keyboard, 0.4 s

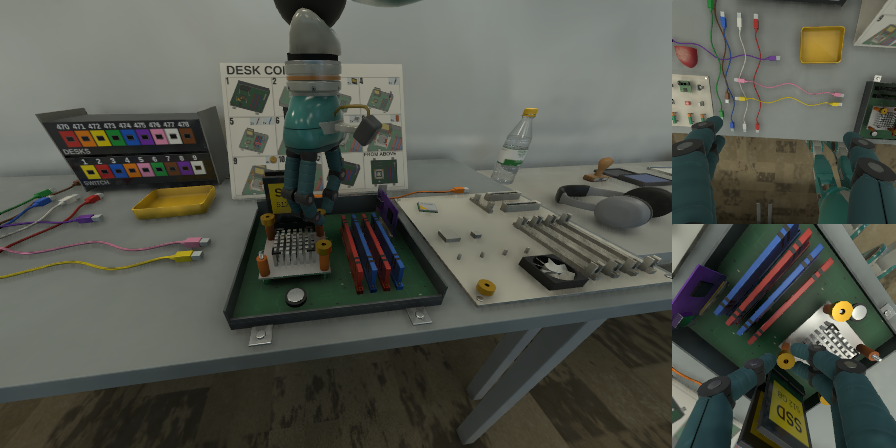R -23 161 290, 0 100 1, -55 1 -83, 16, tips 0 -17 146, 12 15 147, -12 16 147. L -425 -78 259, -1 100 0, 99 1 14, 126, tips 0 75 145, 12 -74 147, -12 -74 147. Base. Head -8 33. Camera 234, 0 54 84, 100 0 0

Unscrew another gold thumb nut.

R> d1 s2 e48 z5 thumb 0 -1 -1 index 0 1 -1 middle 0 1 0
